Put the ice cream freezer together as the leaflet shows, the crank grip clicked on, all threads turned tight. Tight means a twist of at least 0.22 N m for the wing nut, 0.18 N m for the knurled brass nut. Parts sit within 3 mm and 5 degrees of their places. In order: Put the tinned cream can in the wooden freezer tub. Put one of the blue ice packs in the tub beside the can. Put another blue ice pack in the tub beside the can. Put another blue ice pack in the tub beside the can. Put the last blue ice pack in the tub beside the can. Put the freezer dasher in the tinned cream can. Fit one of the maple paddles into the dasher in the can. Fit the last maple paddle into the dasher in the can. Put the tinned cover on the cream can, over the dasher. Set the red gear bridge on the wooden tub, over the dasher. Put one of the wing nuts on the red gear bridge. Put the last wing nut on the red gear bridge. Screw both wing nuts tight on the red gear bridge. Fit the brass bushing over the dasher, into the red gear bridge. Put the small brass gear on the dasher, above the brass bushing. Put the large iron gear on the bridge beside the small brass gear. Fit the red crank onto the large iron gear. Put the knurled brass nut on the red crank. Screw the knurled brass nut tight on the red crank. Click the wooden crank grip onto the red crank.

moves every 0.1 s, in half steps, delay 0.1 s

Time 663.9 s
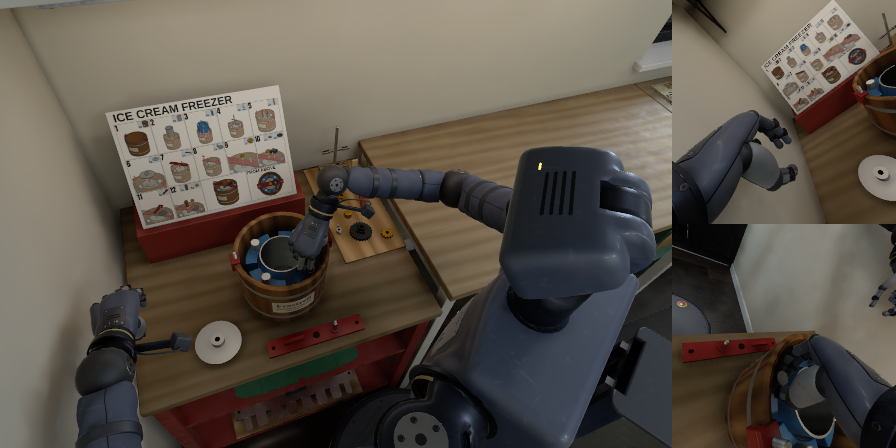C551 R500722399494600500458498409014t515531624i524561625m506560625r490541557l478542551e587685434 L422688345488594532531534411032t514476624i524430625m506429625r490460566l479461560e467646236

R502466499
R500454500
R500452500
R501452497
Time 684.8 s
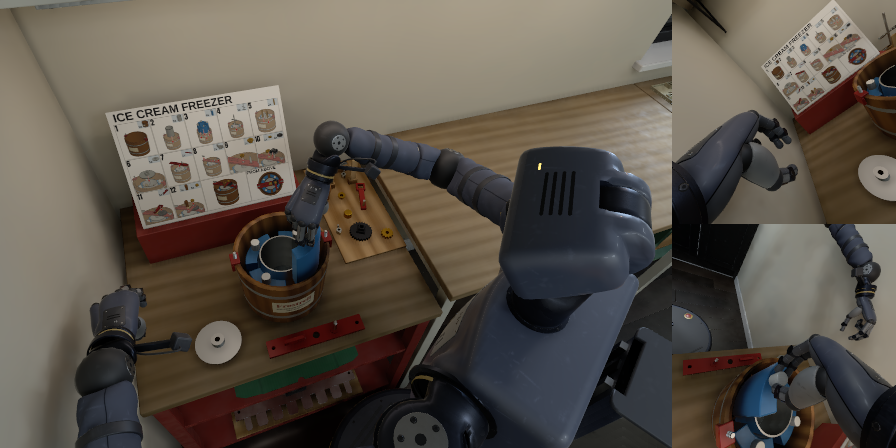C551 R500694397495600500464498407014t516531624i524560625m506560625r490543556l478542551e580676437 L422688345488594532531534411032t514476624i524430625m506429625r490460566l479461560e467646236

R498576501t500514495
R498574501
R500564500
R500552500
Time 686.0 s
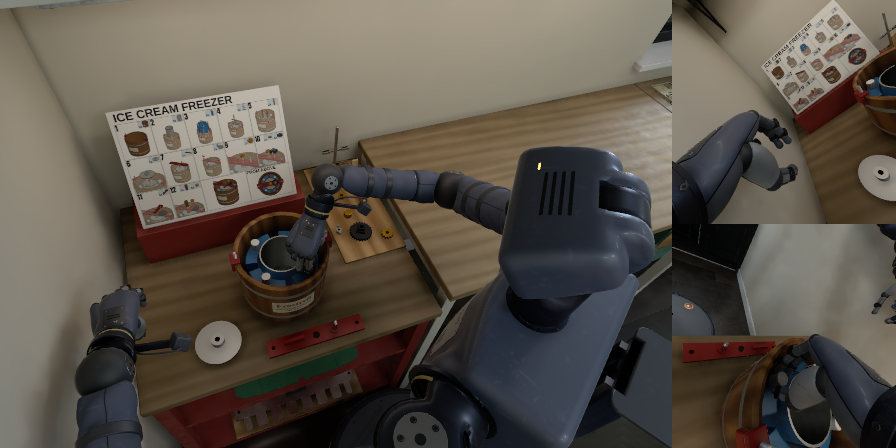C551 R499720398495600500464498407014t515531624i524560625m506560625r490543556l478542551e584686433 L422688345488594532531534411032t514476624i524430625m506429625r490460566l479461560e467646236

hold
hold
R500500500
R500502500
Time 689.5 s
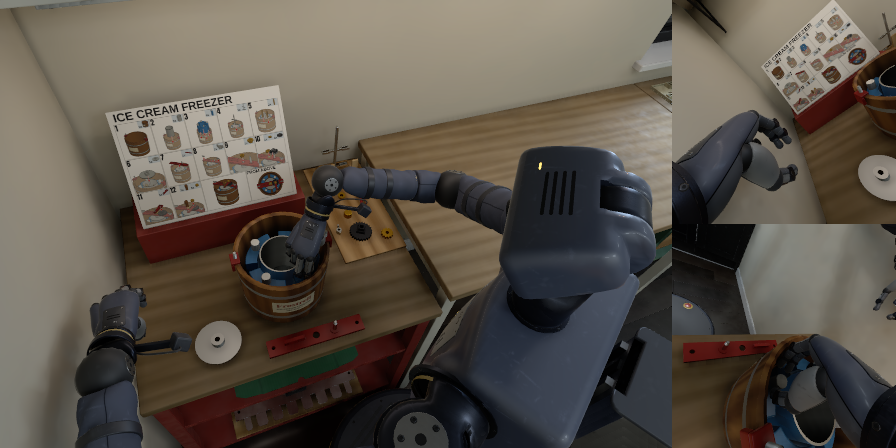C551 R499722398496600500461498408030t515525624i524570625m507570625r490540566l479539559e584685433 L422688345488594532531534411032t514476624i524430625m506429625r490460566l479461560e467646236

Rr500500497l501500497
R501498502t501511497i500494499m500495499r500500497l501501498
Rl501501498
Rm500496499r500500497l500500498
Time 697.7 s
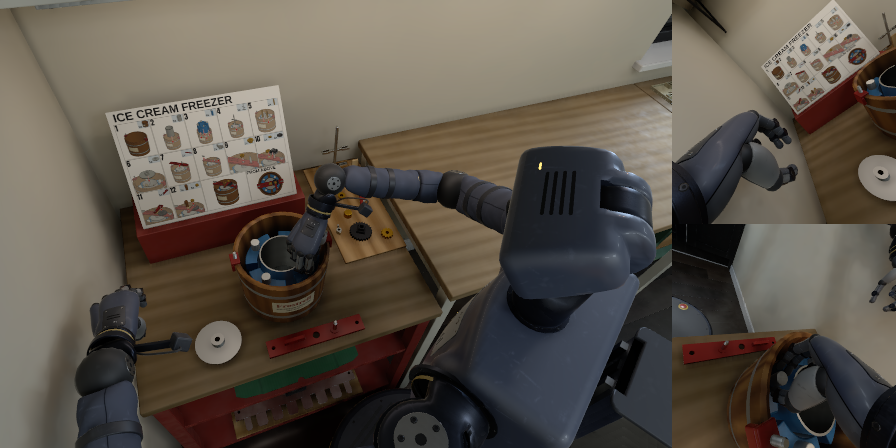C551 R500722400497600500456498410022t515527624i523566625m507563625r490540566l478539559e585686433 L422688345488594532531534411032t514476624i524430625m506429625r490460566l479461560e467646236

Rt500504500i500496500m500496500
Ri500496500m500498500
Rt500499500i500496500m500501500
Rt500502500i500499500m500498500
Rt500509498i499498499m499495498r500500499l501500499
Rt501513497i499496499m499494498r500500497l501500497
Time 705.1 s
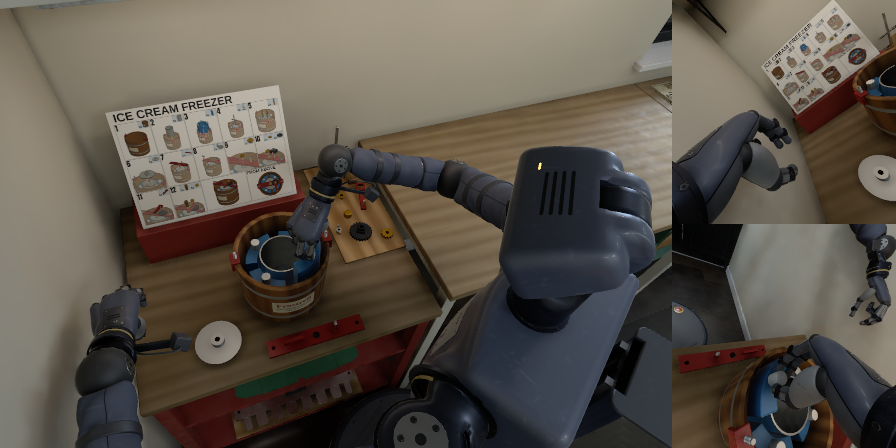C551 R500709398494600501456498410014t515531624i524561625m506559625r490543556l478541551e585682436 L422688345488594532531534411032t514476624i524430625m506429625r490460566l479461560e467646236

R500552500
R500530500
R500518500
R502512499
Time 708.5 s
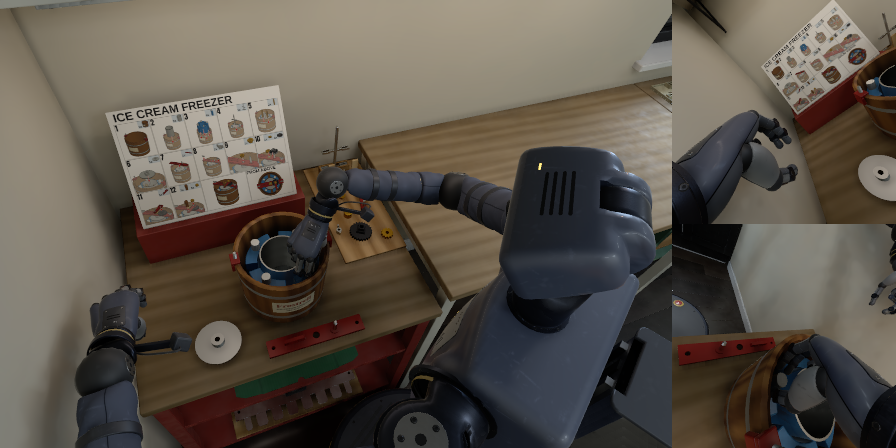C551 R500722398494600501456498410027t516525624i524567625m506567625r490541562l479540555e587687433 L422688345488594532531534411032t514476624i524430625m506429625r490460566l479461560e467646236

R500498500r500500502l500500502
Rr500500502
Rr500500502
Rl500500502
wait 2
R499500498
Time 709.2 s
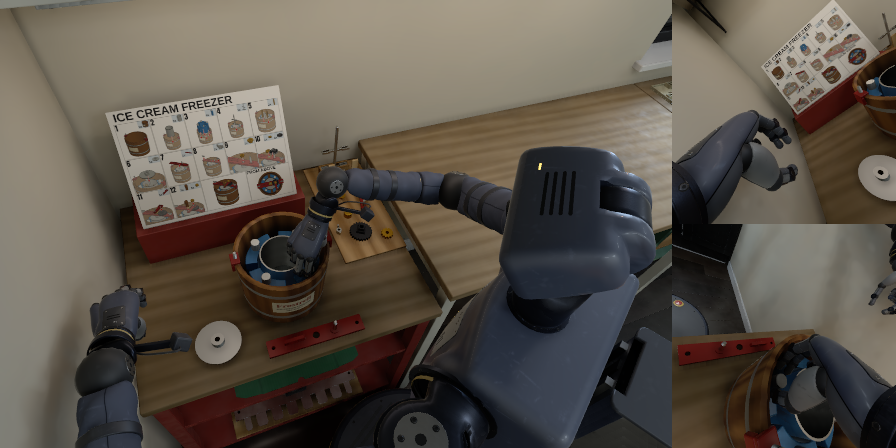C551 R500722398494600501456498410028t515524624i524567625m506567625r490541566l478540559e586686433 L422688345488594532531534411032t514476624i524430625m506429625r490460566l479461560e467646236

R499500496
R498500494t499501500l501499500
R498500494
R498500494
R498500494t500503500
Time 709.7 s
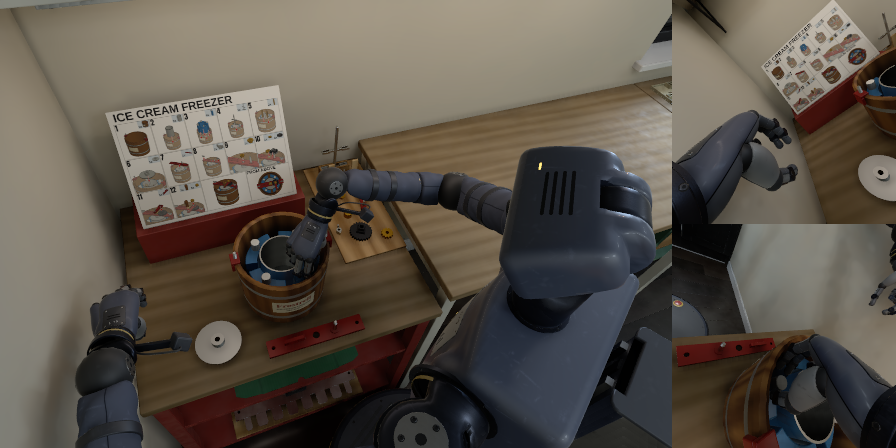C551 R499722397494600501456498410030t514523625i524567625m506567625r490540566l479539560e586687433 L422688345488594532531534411032t514476624i524430625m506429625r490460566l479461560e467646236

hold
Rt501504499
hold
Rt501504499
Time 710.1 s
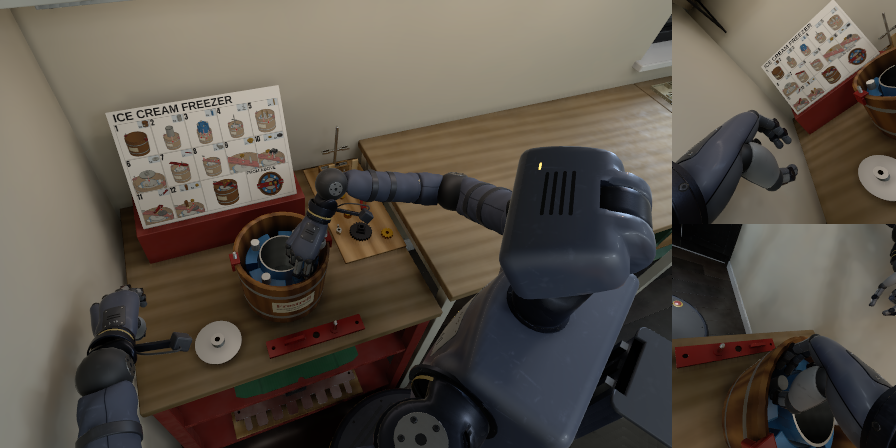C551 R499722397494600501456498410029t515523625i524567625m506567625r490540566l479539560e586687433 L422688345488594532531534411032t514476624i524430625m506429625r490460566l479461560e467646236

Rt500504500
hold
hold
R501500502
R501500504
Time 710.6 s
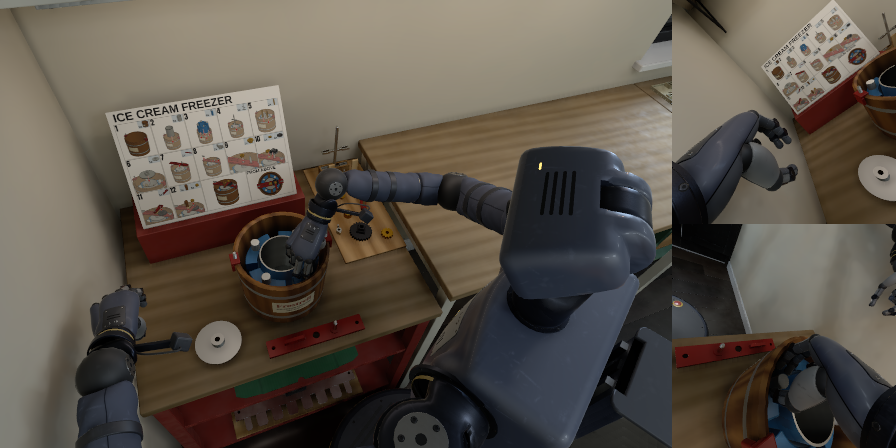C551 R499722397494600501456498410027t515525625i524567625m506567625r490540566l479539560e586687433 L422688345488594532531534411032t514476624i524430625m506429625r490460566l479461560e467646236

R501500504
hold
R502500499t500502499
hold
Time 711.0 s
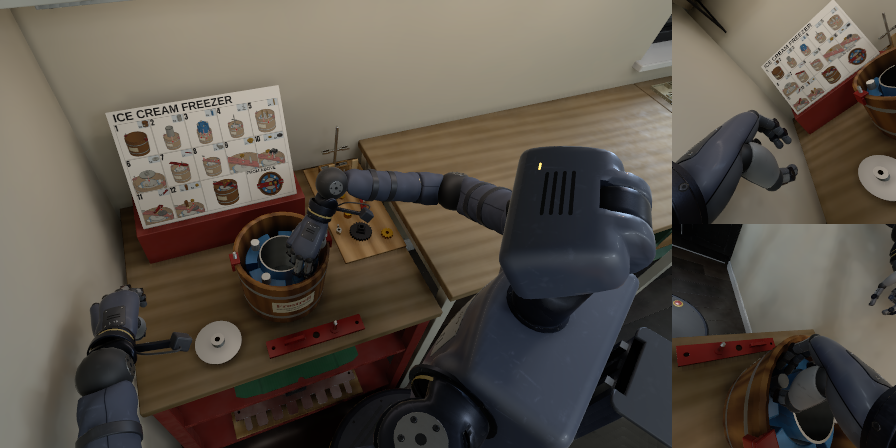C551 R499722398494600501456498410027t515526625i524567625m506567625r490540566l479539560e586687433 L422688345488594532531534411032t514476624i524430625m506429625r490460566l479461560e467646236

Rt500501499
hold
R500500500
R501500502
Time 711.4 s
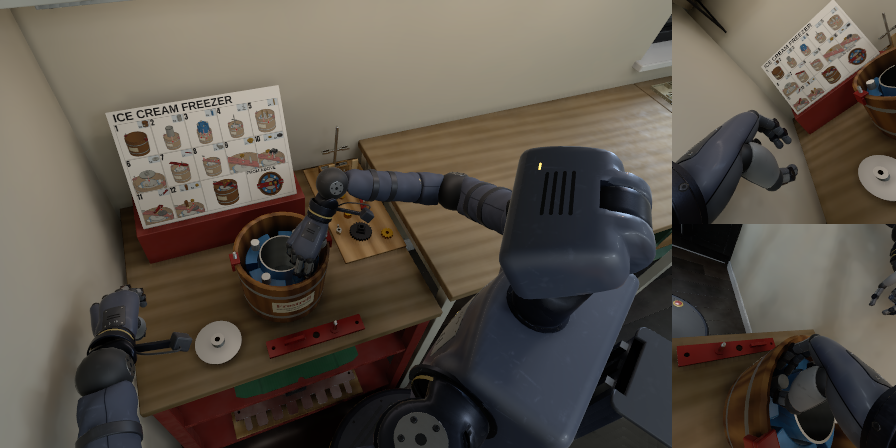C551 R500722397494600501456498410028t515525624i524567625m506567625r490540566l479539560e586687433 L422688345488594532531534411032t514476624i524430625m506429625r490460566l479461560e467646236

R501500504t501502500
R501498504
hold
hold
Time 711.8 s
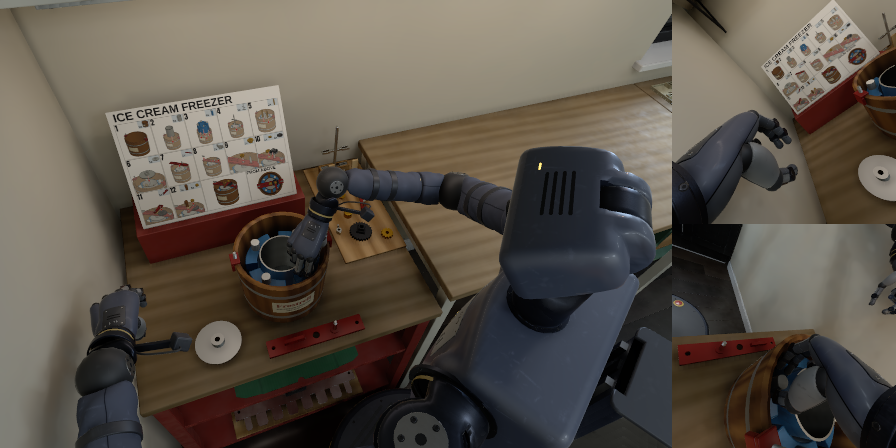C551 R500722398494600501456498410028t515525624i524567625m506567625r490540566l479539560e587687433 L422688345488594532531534411032t514476624i524430625m506429625r490460566l479461560e467646236

hold
R501498502t500498500i500504500m500504500
R503496501
R503482501t499497500
R501466502t499499500e495480510
R491458505
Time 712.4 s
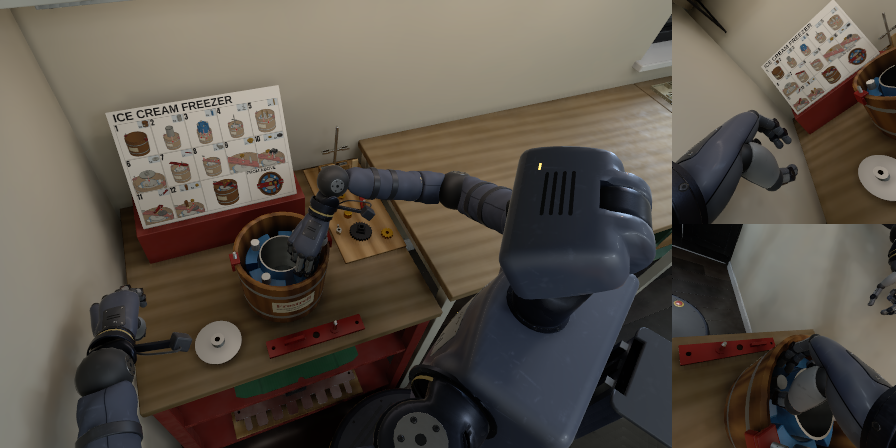C551 R500720398494600501456498410033t515523624i524571625m506571625r490540566l479539560e587686434 L422688345488594532531534411032t514476624i524430625m506429625r490460566l479461560e467646236

R483456506
R475458508
R470458512
R472462511
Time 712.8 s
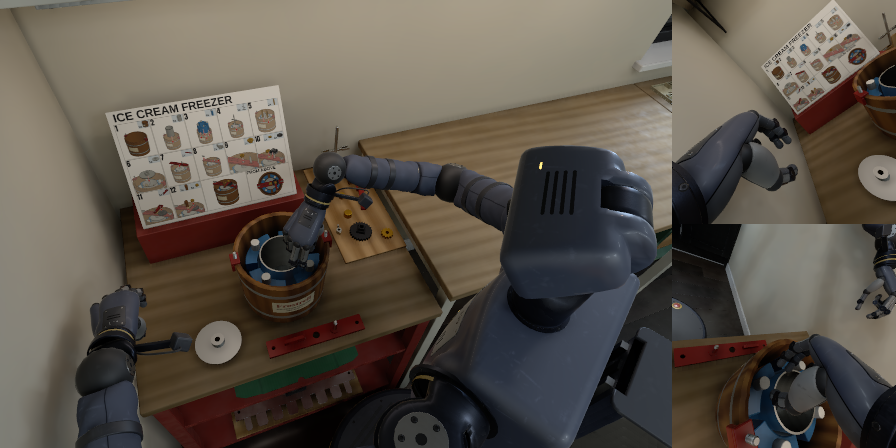C551 R496710400494600501456498410034t515522624i524571625m506571625r490540566l479539560e581680435 L422688345488594532531534411032t514476624i524430625m506429625r490460566l479461560e467645236

R478466510
R487480506
hold
hold
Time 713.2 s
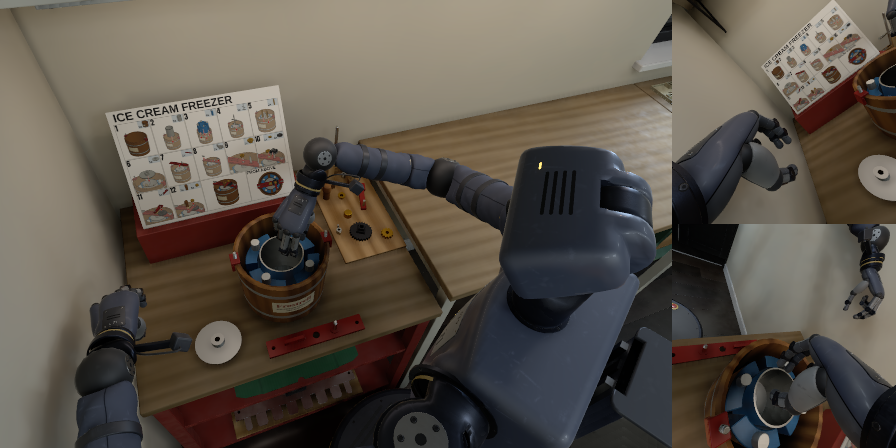C551 R492704402494600501456498410034t515522624i524571625m506571625r490540566l479539560e577677435 L422688345488594532531534411032t514476624i524430625m506429625r490460566l479461560e467645236

hold
hold
R511516496t500501500i500501500
R523532494499502498500i500499500
R533544493497504497500i500499500
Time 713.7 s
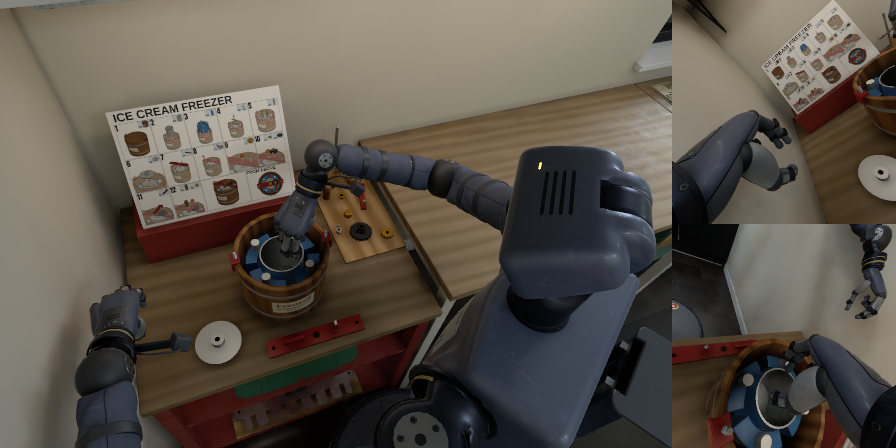C551 R493707401494600501456498410034t515523624i524572625m506571625r490540566l479539560e578678435 L422688345488594532531534411032t514476624i524430625m506429625r490460566l479461560e467645236

R535548492497504497500
R525546494497504497500
R514540497
R506536498
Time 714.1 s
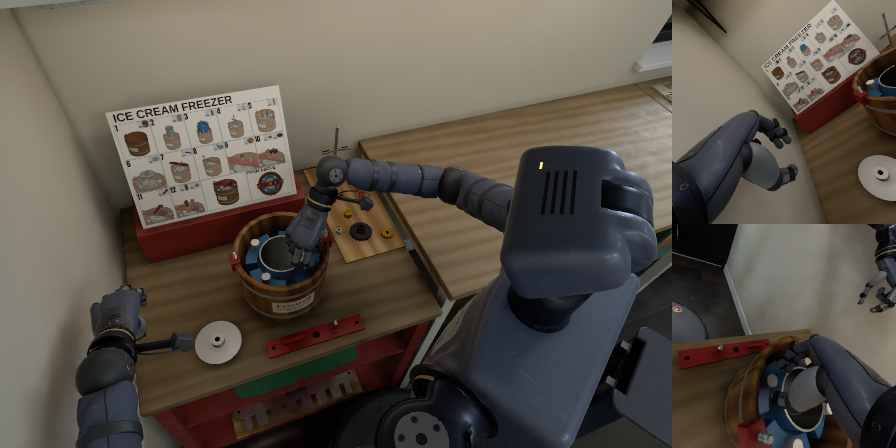C551 R500716400497600499453497412033t515523624i524570625m506571625r490540566l479539560e585683435 L422688345488594532531534411032t514476624i524430625m506429625r490460566l479461560e467645236

R502532499
R500518500
R500506500
hold
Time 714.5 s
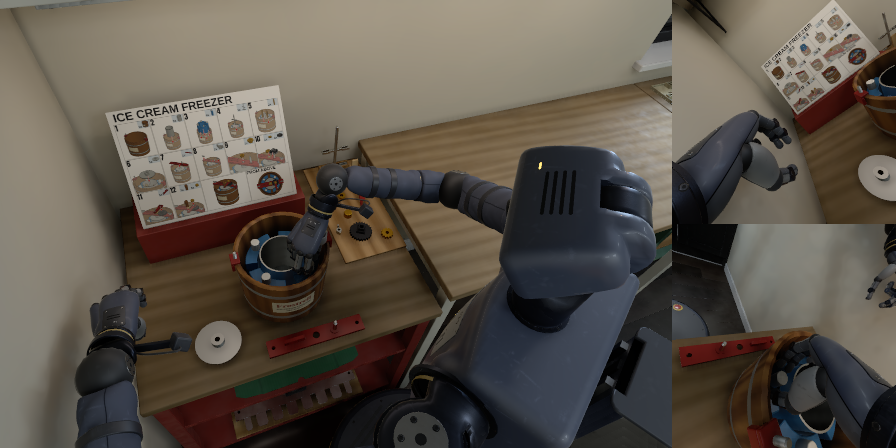C551 R500722400497600499453498412033t515523624i524570625m506571625r490540566l479539560e587686434 L422688345488594532531534411032t514476624i524430625m506429625r490460566l479461560e467645236

Rt500504500i500497500m500496500
Rt500505500i500496500m500495500
R500500500m500495500
Rt500504500i500496500m500495500
Rt500504500i500496500m500495500
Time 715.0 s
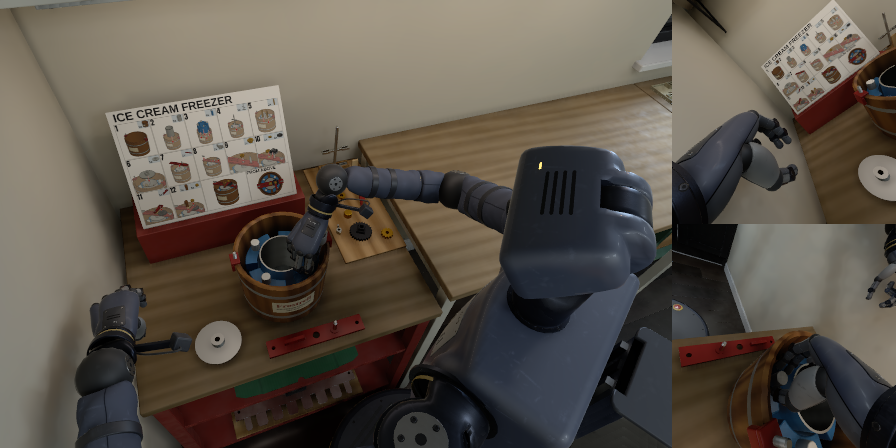C551 R500722400497600499453498412024t515528624i524567625m506566625r490540566l479539560e587686434 L422688345488594532531534411032t514476624i524430625m506429625r490460566l479461560e467645236

Rt500504500i500496500m500495500
Rt500501500i500496500m500495500
Rt500499500i500496500m500498500
Ri500496501m500500499
Rt500505499i499500500m500498499
Rt501512497i499498499m500495498r500500498l500501498
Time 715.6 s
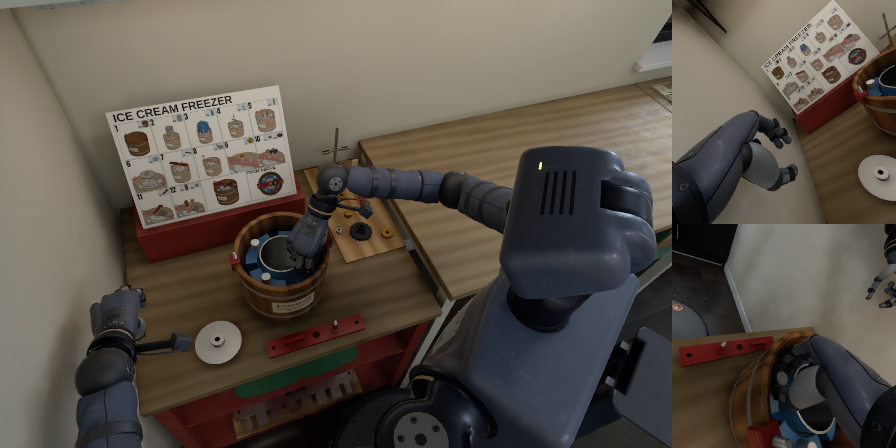C551 R500722400497600499453497412017t515529625i524561626m506561625r490540566l479539560e587686434 L422688345488594532531534411032t514476624i524430625m506429625r490460566l479461560e467645236

Rt501513497i499496498m500493498r500500497l501500497
Rt501511497i499495498l501500497
Ri499494498r500500497l501500497
Ri499495498r500500497
Rl500500498
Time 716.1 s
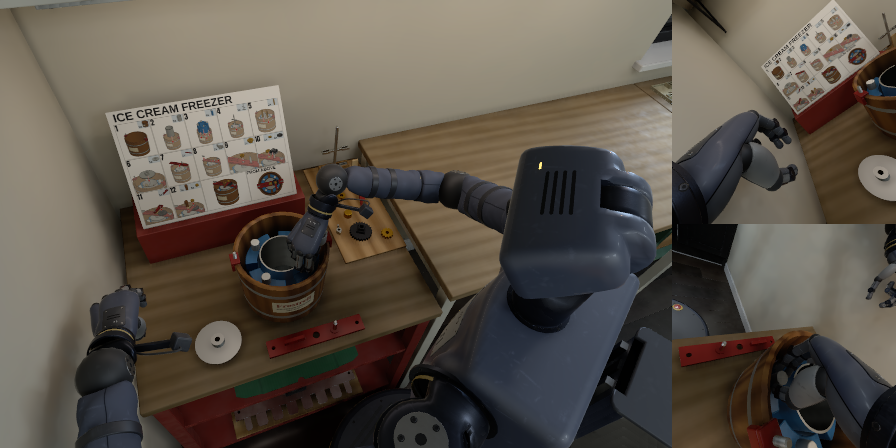C551 R500722400497600499453498412015t515531624i524561625m506560625r490540562l479539556e587686434 L422688345488594532531534411032t514476624i524430625m506429625r490460566l479461560e467645236

Rr500500497l500500498
hold
Rr500501497l500501498
hold
hold
Rr499501499l500501499
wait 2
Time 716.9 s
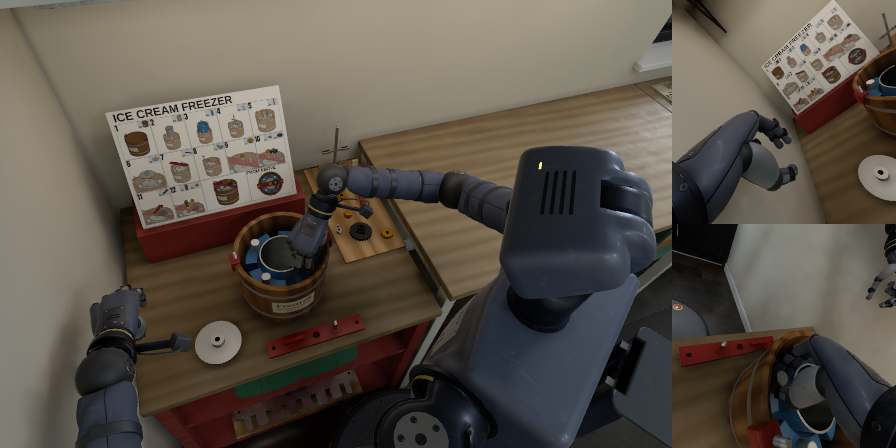C551 R500722400497600499453498412015t515531624i524561625m506560625r490542557l478541552e587686434 L422688345488594532531534411032t514476624i524430625m506429625r490460566l479461560e467645236

R501488497m500493497r500501499l500501499
R503476497
R503468497t500512497r500501499
R504460494500498500500t500513496m500492496
R503446497501496502500t501515495i499494498
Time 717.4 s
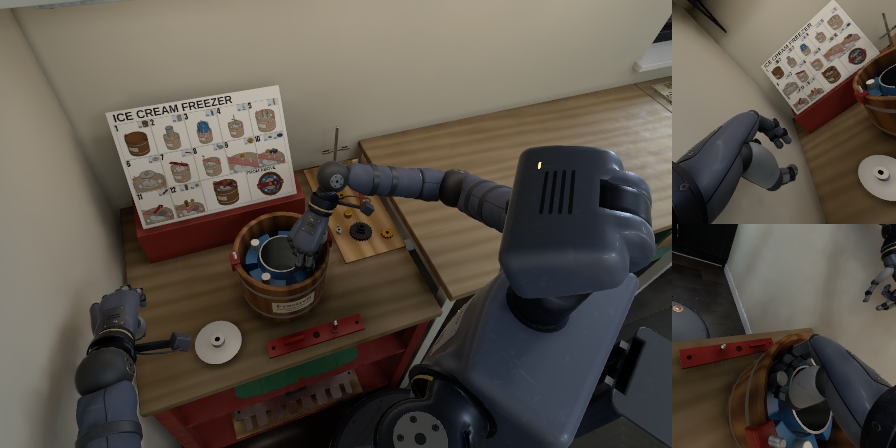C551 R500718399497600499453498412015t515531624i524561625m506560625r490542556l478542551e587685434 L422688345488594532531534411032t514476624i524430625m506429625r490460566l479461560e467645236

R501434497501496502500t501516495m499491496
R501426497502494499500
R501420497502494499500
R501418497501494502500e479460513
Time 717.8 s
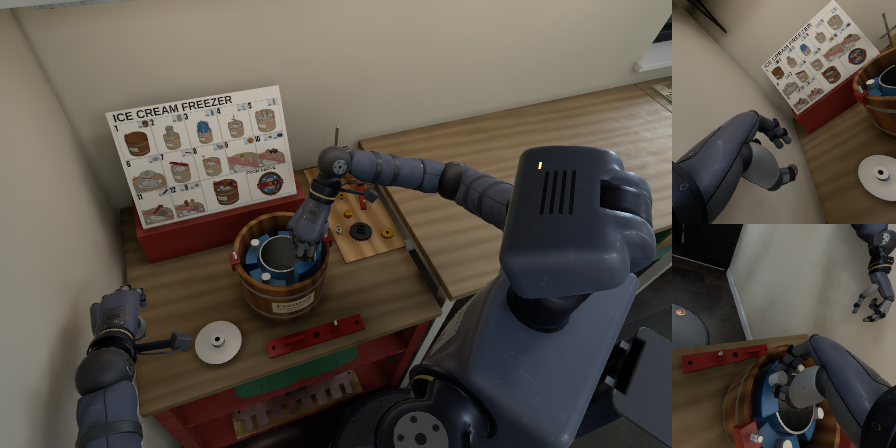C551 R501703399496600500457498410014t515531624i524561625m506560625r490543556l478542551e583678437 L422688345488594532531534411032t514476624i524430625m506429625r490460566l479461560e467645236

R501418496501492502500e481460513
R501418497501492502500
R501422497501494502500
R501434497500496500500
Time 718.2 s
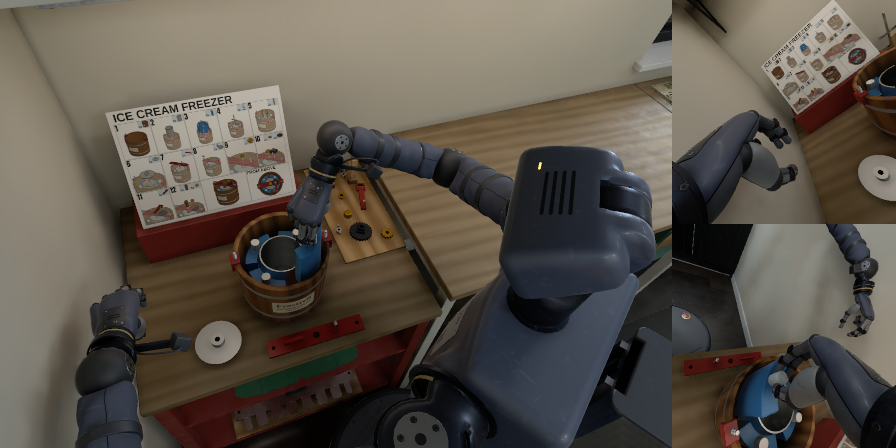C551 R501688398495600500461498408014t515531624i524561625m506560625r490543556l478542551e579672439 L422688345488594532531534411032t514476624i524430625m506429625r490460566l479461560e467646236

R501448497500496500500
R499470498
R500490500
hold
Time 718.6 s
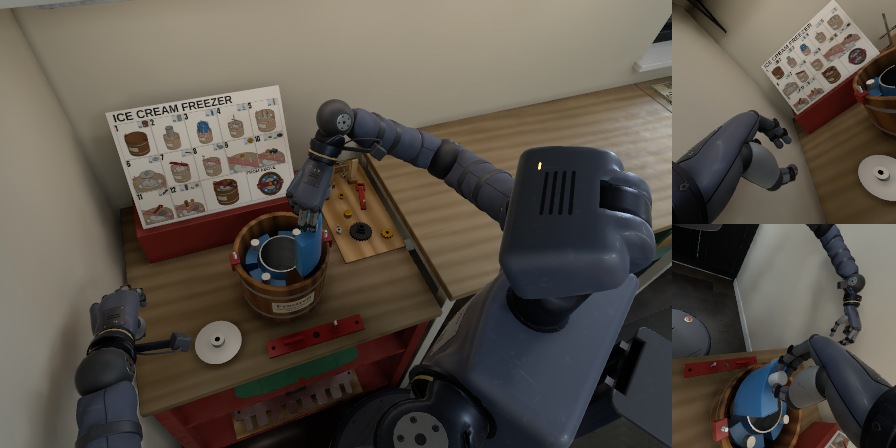C551 R501678398494600500464498407014t515531624i524561625m506560625r490543556l478542551e576666439 L422688345488594532531534411032t514476624i524430625m506429625r490460566l479461560e467646236

hold
R502512499501502502500
R502526499501502504500
R502536499501502504500
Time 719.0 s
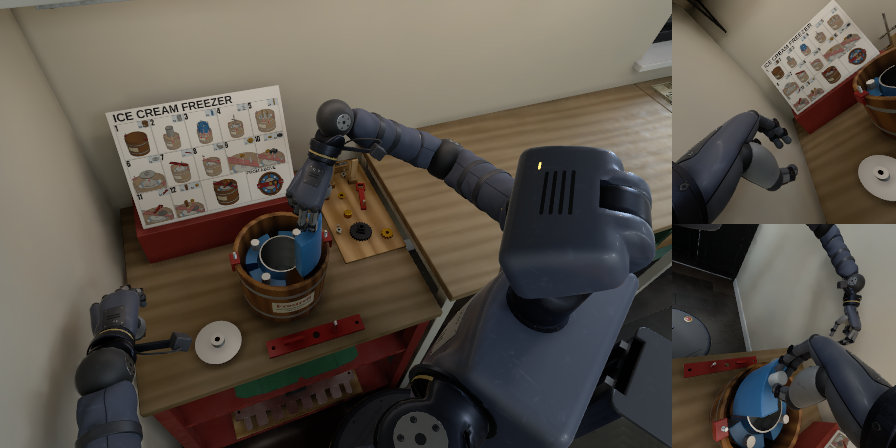C551 R501679398494600500463498407014t515531624i524561625m506560625r490543556l478542551e576667439 L422688345488594532531534411032t514476624i524430625m506429625r490460566l479461560e467646236

R502540499501502502500
R501552502
R500564500
R500572500
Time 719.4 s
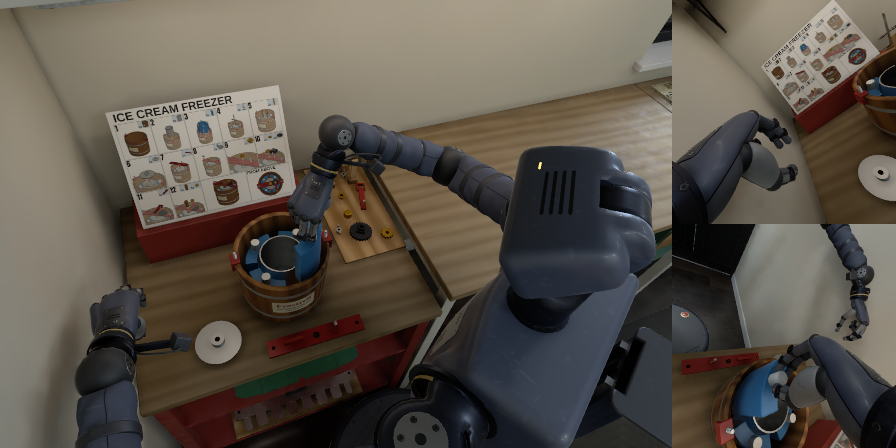C551 R501688398492600501462498408014t515531624i524561625m506560625r490543556l478542551e580672439 L422688345488594532531534411032t514476624i524430625m506429625r490460566l479461560e467646236

R500572500
R498574501
R498574501
R498566501
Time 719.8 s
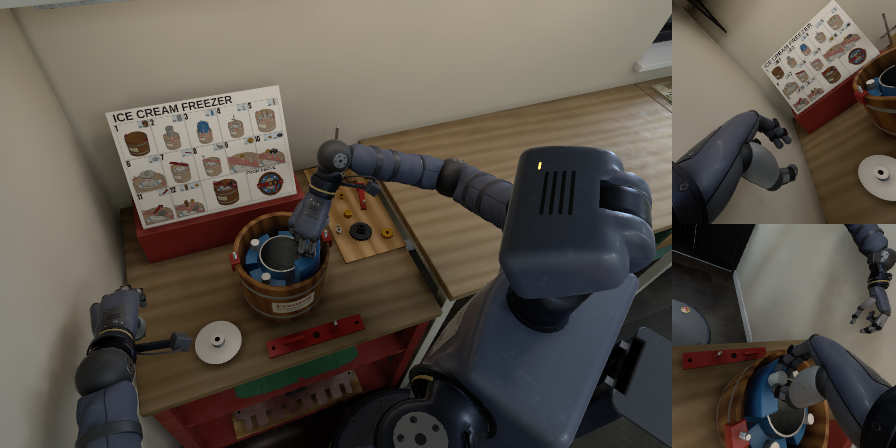C551 R500707398493600501462498408014t515531624i524561625m506560625r490543556l478542551e584682436 L422688345488594532531534411032t514476624i524430625m506429625r490460566l479461560e467646236

R500556500e513518494
R502538499e509510497
R500522500e506506498
R500514500t500515495i499495499m500491496
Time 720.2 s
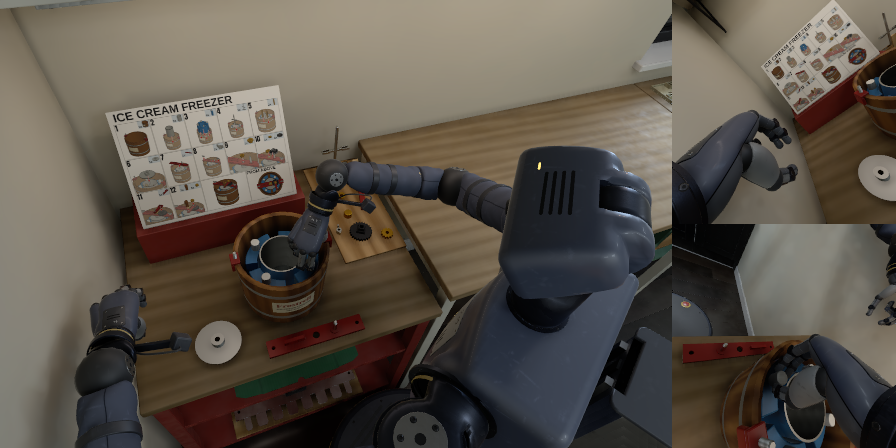C551 R500718398493600501462498408014t515531624i524561625m506560625r490543556l478542551e586684434 L422688345488594532531534411032t514476624i524430625m506429625r490460566l479461560e467646236

R499512498
R499506498
R502500499
hold
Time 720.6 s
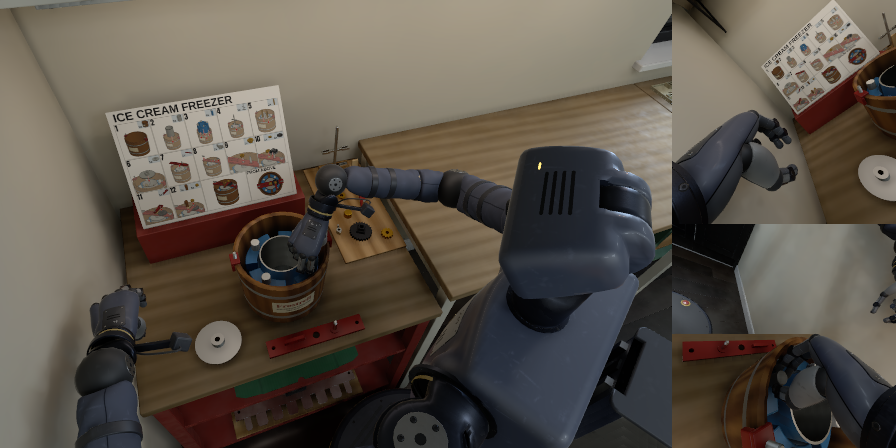C551 R500721398493600501462498408014t515532624i524561625m506560625r490543556l478542551e586685434 L422688345488594532531534411032t514476624i524430625m506429625r490460566l479461560e467646236

hold
hold
hold
R500500500
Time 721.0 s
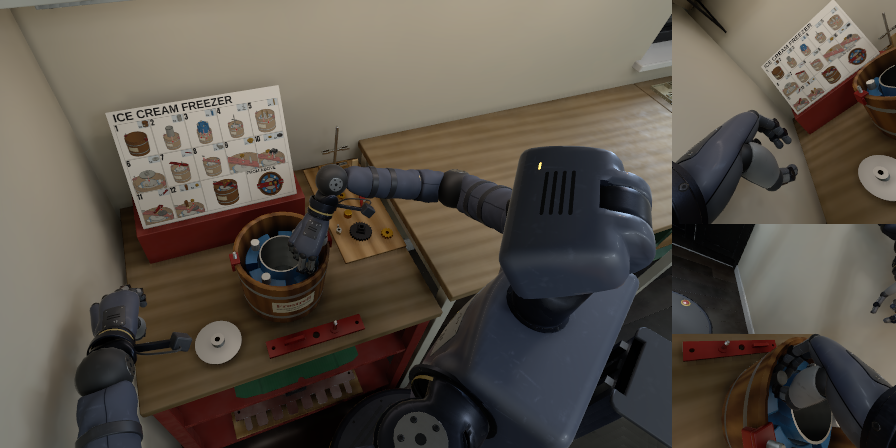C551 R500721398493600501462498408014t515532624i524561625m506560625r490543556l478542551e586685434 L422688345488594532531534411032t514476624i524430625m506429625r490460566l479461560e467646236

R499502503
R501502502
R500502500
R502504499
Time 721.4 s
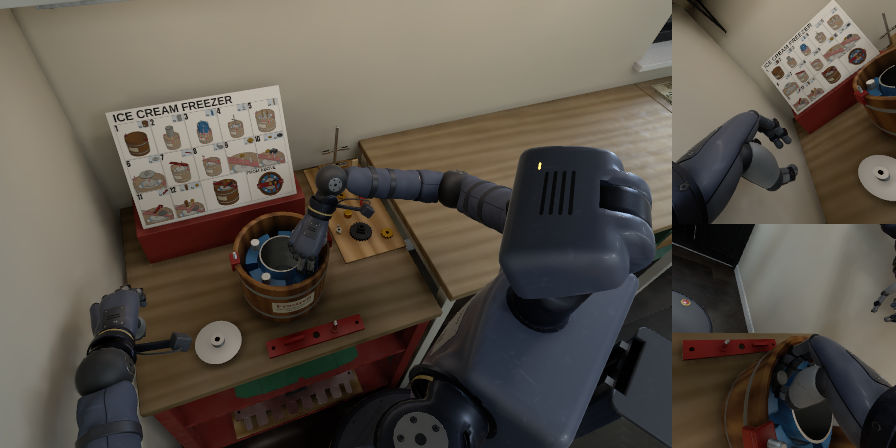C551 R500721399492600501462498408014t515532624i524561625m506560625r490543556l478542551e586686434 L422688345488594532531534411032t514476624i524430625m506429625r490460566l479461560e467646236

R502506499
hold
hold
hold
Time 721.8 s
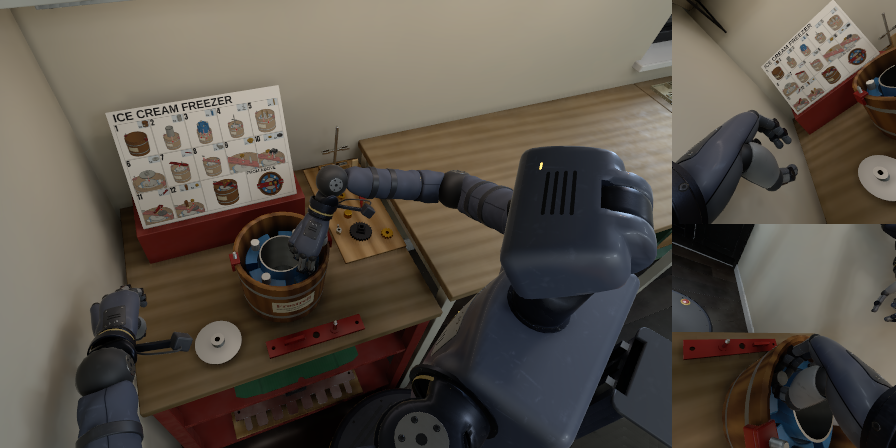C551 R500722399492600501462498408014t515531624i524561625m506559625r490543556l478542551e586686434 L422688345488594532531534411032t514476624i524430625m506429625r490460566l479461560e467646236

R499506498t500508498i500498499m500496498
Rt500501500i500501500m500500501
R499506496500500500500t500499500i500502500m500502500
Rt500498500i500503500m500503500
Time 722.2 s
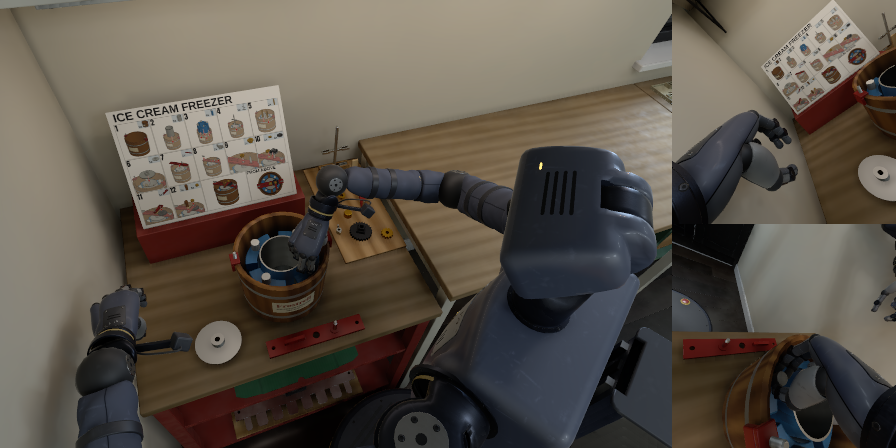C551 R500722399492600501462498408015t515530624i524561625m506559625r490543556l478542551e586686434 L422688345488594532531534411032t514476624i524430625m506429625r490460566l479461560e467646236

Rt500497499i500504500m500504499
Rt500495499i500507500m500509500r500499502l500499501
Rt501495499i500506500r500497503l501497503
Rt501496500m500506501r500498506l500499504
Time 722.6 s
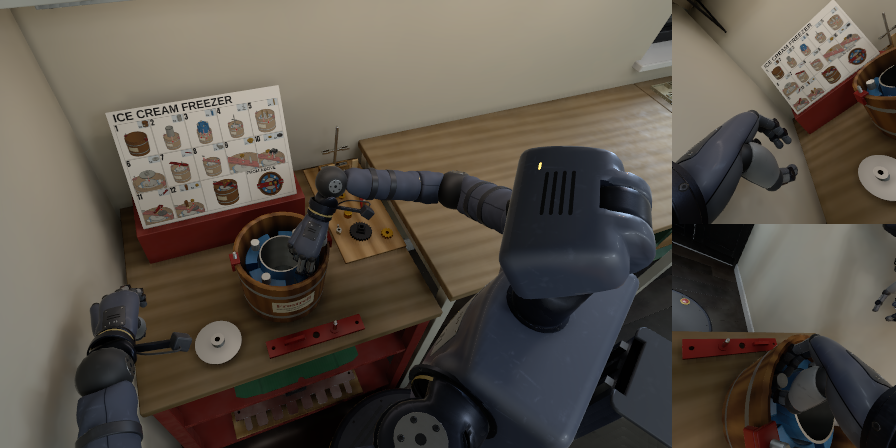C551 R500723399492600501462498408028t514523624i524567625m506566625r490542557l478541551e586686434 L422688345488594532531534411032t514476624i524430625m506429625r490460566l479461560e467646236

Rt501499500i500502500r500499504l500499503
Rt500502500m501501500r500500503l500501504
Rr500500502l501499504
Rt500502501i500501501r500500502l501499504
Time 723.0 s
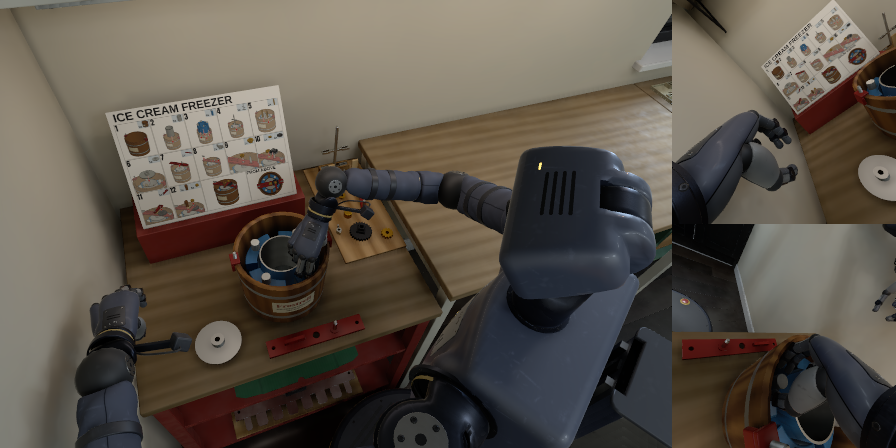C551 R500723399492600501462498408033t515522624i524570625m506570625r490540562l478540556e586686433 L422688345488594532531534411032t514476624i524430625m506429625r490460566l479461560e467646235

Rr500500502
Rr500500502
Rr500500502
Rr500500502
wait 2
R501498504499500498500t500504499i500496499m500499500
